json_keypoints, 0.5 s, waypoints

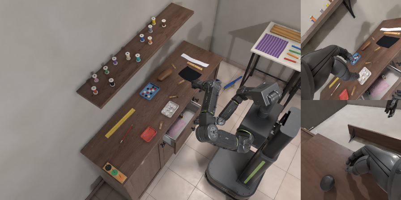R 437 70 146, 71 56 -44, 34 27 90, 3, tips 12 31 105, 20 47 105, 5 45 104, -9 34 56, -18 33 50. L 472 52 572, 17 -5 -98, -95 24 -17, 40, tips 12 -13 105, 20 -66 106, 5 -66 105, -8 -34 55, -18 -33 50. Base. Camera 69 959 1903, 38 -41 -83, -80 -60 -7
{"right": {"points": [351.7, 3.3, 199.0, 432.7, 66.8, 136.3, 440.4, 73.0, 156.5], "thumb": [12.3, 31.0, 104.9], "index": [19.6, 47.4, 105.2], "middle": [5.0, 44.8, 103.6], "ring": [-8.5, 33.9, 55.7], "little": [-17.6, 32.6, 50.2]}, "left": {"points": [452.2, 57.4, 689.8, 443.5, 59.1, 566.3, 501.2, 44.3, 576.8], "thumb": [12.1, -12.7, 104.8], "index": [19.6, -65.8, 105.6], "middle": [5.3, -65.7, 105.2], "ring": [-8.3, -34.1, 55.2], "little": [-17.9, -33.0, 50.4]}, "base": [0.0, 0.0, 0.000]}

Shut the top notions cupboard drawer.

{"right": {"points": [459.7, 3.4, 199.9, 539.7, 65.5, 134.0, 549.7, 73.3, 159.7], "thumb": [12.7, 31.3, 104.3], "index": [20.4, 47.8, 105.9], "middle": [5.0, 57.2, 109.3], "ring": [-8.8, 33.8, 55.7], "little": [-17.3, 32.6, 50.2]}, "left": {"points": [453.7, 57.5, 689.4, 444.7, 59.1, 565.9, 502.6, 44.3, 576.4], "thumb": [12.2, -12.5, 104.8], "index": [19.5, -65.9, 105.6], "middle": [5.2, -65.8, 105.2], "ring": [-8.3, -34.1, 55.3], "little": [-17.7, -32.9, 49.6]}, "base": [-0.1, 0.1, 0.000]}
